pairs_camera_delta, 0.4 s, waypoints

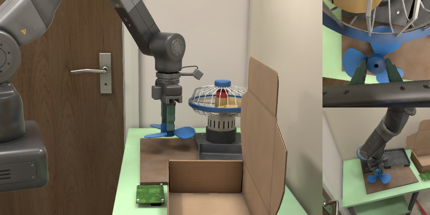R 19 49 1266, -1 98 22, 29 21 -93, 39. Camera 416, 0 -97 -23

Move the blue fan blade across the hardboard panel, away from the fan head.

position x=-14 y=+16 z=-141 rotation rx=+0.3 ry=+1.4 rz=-0.2 grip=-39
